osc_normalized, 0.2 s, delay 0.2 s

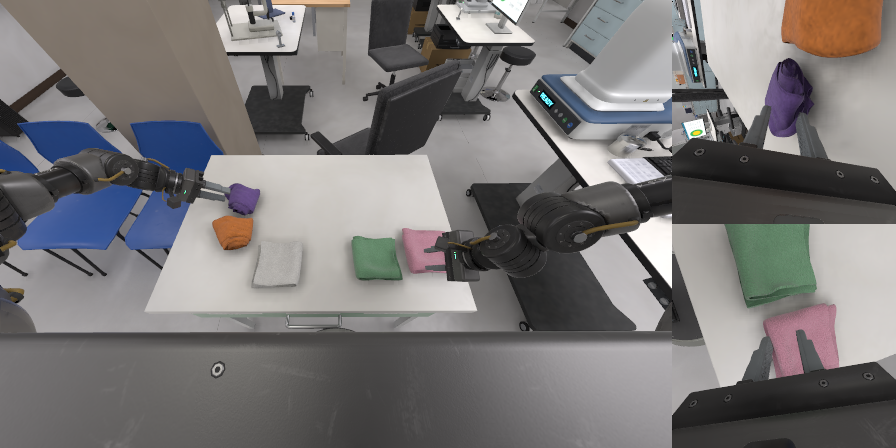R 357 -251 883, 31 31 -90, 94 0 33, 34. L 598 370 862, 22 -73 -65, -7 65 -75, 36. Base. Camera 119 0 1435, 53 0 -85, 0 -100 0

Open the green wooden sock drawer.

[0.000, 0.000, 0.000, 0.000, 0.000, 0.000, 0.39, -0.003, 0.005, 0.007, 0.007, -0.004, 0.000, 0.35, 0.000, 0.000, 0.000]
